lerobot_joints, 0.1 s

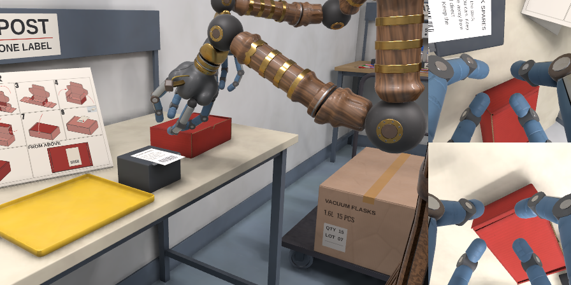R joints 44 57 -85 98 60 -96 -58, 680 -164 1026, 1 5 -100, -32 95 5, 58, tips 0 -39 179, 39 0 178, 0 39 178, -39 0 178. L joints 4 -12 -4 131 0 -83 -136, 577 231 995, 58 -2 -81, 59 70 40, 45, tips 0 32 179, 32 0 179, 0 -32 179, -32 0 179. Torso joints 532. Base. Camera -103 1083 1264, 52 -80 -29, -84 -54 0
{"right_j1.pos": 43.6, "right_j2.pos": 57.5, "right_j3.pos": -84.9, "right_j4.pos": 97.7, "right_j5.pos": 59.6, "right_j6.pos": -95.6, "right_j7.pos": -58.0, "right_grip.pos": 30, "right_thumb_x.pos": 0.0, "right_thumb_y.pos": -39.3, "right_thumb_z.pos": 178.9, "right_index_x.pos": 38.7, "right_index_y.pos": -0.1, "right_index_z.pos": 178.3, "right_middle_x.pos": 0.0, "right_middle_y.pos": 38.7, "right_middle_z.pos": 178.5, "right_ring_x.pos": -39.3, "right_ring_y.pos": -0.2, "right_ring_z.pos": 178.4, "left_j1.pos": 4.0, "left_j2.pos": -12.0, "left_j3.pos": -4.1, "left_j4.pos": 130.9, "left_j5.pos": 0.5, "left_j6.pos": -83.3, "left_j7.pos": -136.0, "left_grip.pos": 23, "left_thumb_x.pos": 0.0, "left_thumb_y.pos": 32.3, "left_thumb_z.pos": 178.9, "left_index_x.pos": 31.7, "left_index_y.pos": 0.2, "left_index_z.pos": 179.0, "left_middle_x.pos": 0.4, "left_middle_y.pos": -32.0, "left_middle_z.pos": 178.7, "left_ring_x.pos": -32.4, "left_ring_y.pos": -0.1, "left_ring_z.pos": 178.7, "t1.pos": 531.8, "forward.pos": 0.0, "left.pos": 0.0, "turn_left.pos": 0.0}

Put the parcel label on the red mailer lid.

{"right_j1.pos": 45.0, "right_j2.pos": 59.6, "right_j3.pos": -85.4, "right_j4.pos": 95.9, "right_j5.pos": 62.1, "right_j6.pos": -93.8, "right_j7.pos": -69.4, "right_grip.pos": 30, "right_thumb_x.pos": 0.0, "right_thumb_y.pos": -39.7, "right_thumb_z.pos": 179.0, "right_index_x.pos": 39.4, "right_index_y.pos": -0.1, "right_index_z.pos": 178.4, "right_middle_x.pos": 0.0, "right_middle_y.pos": 39.7, "right_middle_z.pos": 178.8, "right_ring_x.pos": -40.2, "right_ring_y.pos": -0.2, "right_ring_z.pos": 178.7, "left_j1.pos": 3.3, "left_j2.pos": -21.8, "left_j3.pos": 1.4, "left_j4.pos": 135.9, "left_j5.pos": 4.7, "left_j6.pos": -73.8, "left_j7.pos": -140.6, "left_grip.pos": 23, "left_thumb_x.pos": 0.0, "left_thumb_y.pos": 32.3, "left_thumb_z.pos": 178.9, "left_index_x.pos": 32.0, "left_index_y.pos": 0.2, "left_index_z.pos": 179.1, "left_middle_x.pos": 0.4, "left_middle_y.pos": -32.4, "left_middle_z.pos": 178.8, "left_ring_x.pos": -32.5, "left_ring_y.pos": -0.1, "left_ring_z.pos": 178.7, "t1.pos": 532.9, "forward.pos": 0.1, "left.pos": 0.0, "turn_left.pos": 0.0}
